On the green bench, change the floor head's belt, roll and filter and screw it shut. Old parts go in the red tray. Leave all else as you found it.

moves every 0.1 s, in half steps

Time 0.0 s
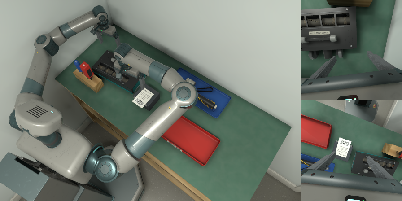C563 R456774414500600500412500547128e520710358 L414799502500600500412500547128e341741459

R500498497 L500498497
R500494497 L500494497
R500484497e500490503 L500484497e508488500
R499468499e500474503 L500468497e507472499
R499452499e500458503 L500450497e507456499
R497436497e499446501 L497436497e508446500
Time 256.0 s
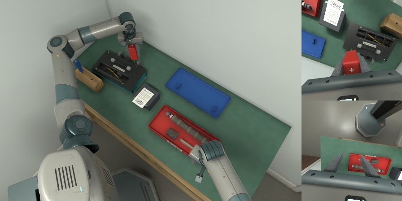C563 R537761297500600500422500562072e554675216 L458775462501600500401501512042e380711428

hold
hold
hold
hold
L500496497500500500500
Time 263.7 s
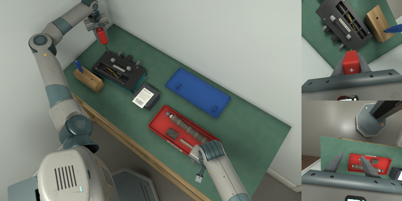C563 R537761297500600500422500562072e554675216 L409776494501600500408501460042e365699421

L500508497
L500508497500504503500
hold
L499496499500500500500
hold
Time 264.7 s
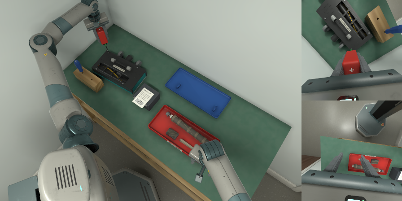C563 R537761298500600500422500562072e554675216 L409775495502600500410501457042e365699421

L500488497500486500500
L500482497500488500500
L500478497
L497474494
L493466487500502500500
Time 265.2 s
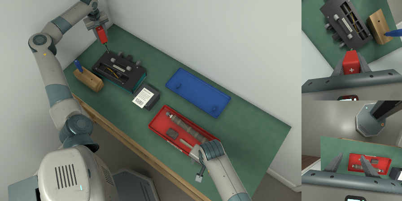C563 R537761298500600500422500562072e554675216 L409773494502600500412501452042e365699421

L486460474500506500500
L468462444501516501500
L450472412501526501500
L434484380501536501500
L425492363500540500500
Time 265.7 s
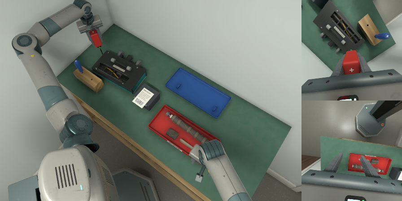C563 R537761298500600500422500562072e554675216 L401768481500600502406501466042e354690413

L431504369500538500500
L441514388497534500500
L460524422497524500500
L476528456
L489522480
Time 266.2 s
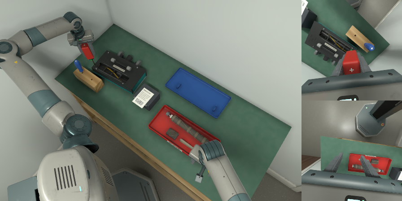C563 R537761297500600500422500562072e554675216 L392772463501600501401501483042e339682399

hold
hold
hold
hold
hold
L500498497
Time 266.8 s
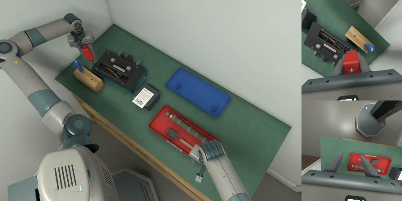C563 R537761297500600500422500562072e554675216 L392773463501600501401501484042e339683399

L499502496
L499506496
L499508496
L497508497
L499510496
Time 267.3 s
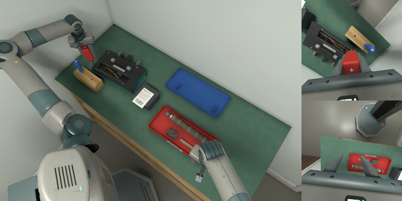C563 R537761298500600500422500562072e554675216 L392775463501600501401501484042e339683399

L499510496
hold
hold
hold
L499508499
hold
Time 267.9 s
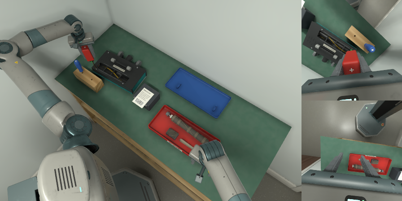C563 R537761297500600500422500562072e554675216 L392775463501600501401501484042e339683399

hold
L499506496
hold
hold
L499506496499502501500
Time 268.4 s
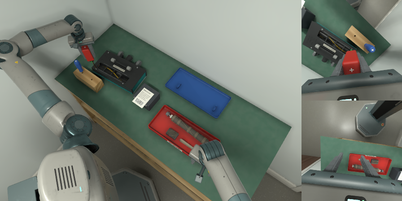C563 R537761297500600500422500562072e554675216 L392775463501600501401501484042e339683399

hold
hold
hold
hold
hold
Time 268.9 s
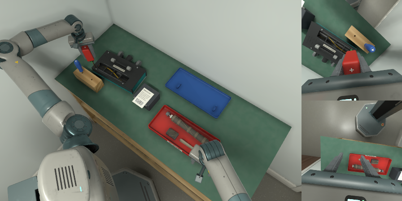C563 R537761297500600500422500562072e554675216 L392775463500600501401501484042e339683399

L497506497
hold
hold
L499506496
hold
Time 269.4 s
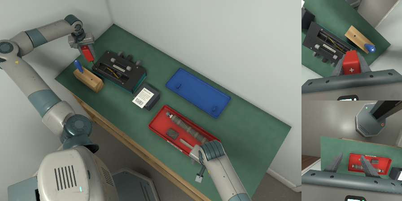C563 R537761297500600500422500562072e554675216 L392775463501600501401501484042e339683399

L499506496
L499506496500502500500
hold
hold
L497506497
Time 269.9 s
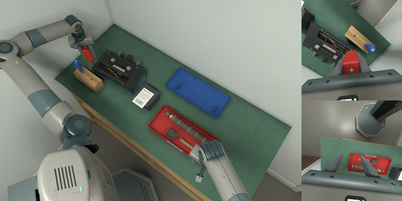C563 R537761297500600500422500562072e554675216 L392775463500600501401501485042e339683399

hold
hold
hold
L499508496
hold
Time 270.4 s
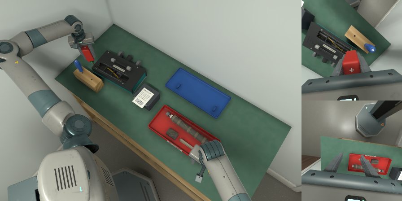C563 R537761297500600500422500562072e554675216 L392775463501600501401501485042e339683399

L499506496
hold
L499506499
hold
hold
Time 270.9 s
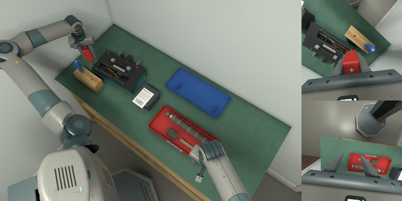C563 R537761297500600500422500562072e554675216 L392775463501600501401501485042e339683399

L499506496
hold
L499506496500502500500
hold
L499496499500500500500
